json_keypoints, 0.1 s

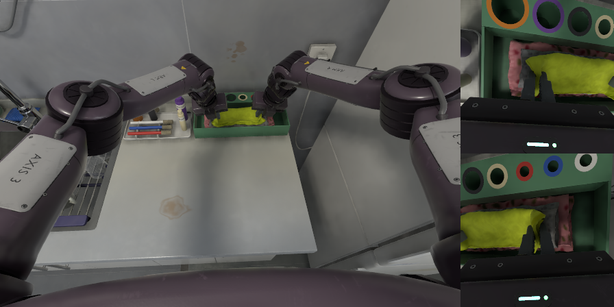R 708 -145 56, 34 17 -92, 0 -98 -18, 8. L 706 21 55, 34 -16 -93, 1 -99 17, 7. Base. Camera 130 -5 658, 56 -3 -83, -5 -100 0
{"right": {"points": [666.7, -165.1, 166.7, 707.9, -130.7, 58.5, 708.1, -158.7, 53.3]}, "left": {"points": [665.1, 40.4, 166.2, 706.3, 8.2, 57.4, 706.1, 34.3, 52.8]}, "base": [0.0, 0.0, 0.000]}

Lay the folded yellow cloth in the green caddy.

{"right": {"points": [666.6, -169.0, 165.8, 707.7, -125.5, 59.0, 707.9, -173.2, 50.6]}, "left": {"points": [665.3, 44.0, 165.2, 706.4, 2.6, 57.8, 706.2, 48.7, 50.1]}}
